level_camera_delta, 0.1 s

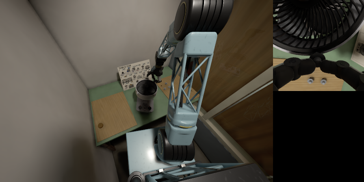R 194 679 683, -1 100 3, -46 -3 89, 7, tips 0 -17 158, 30 97 175, 0 12 161, -30 96 176. Base. Camera 1700, 0 78 62, 100 0 0

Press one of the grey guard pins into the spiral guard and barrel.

R500514500500500500493t500514492i500499501m500477486r500499500 B500500500
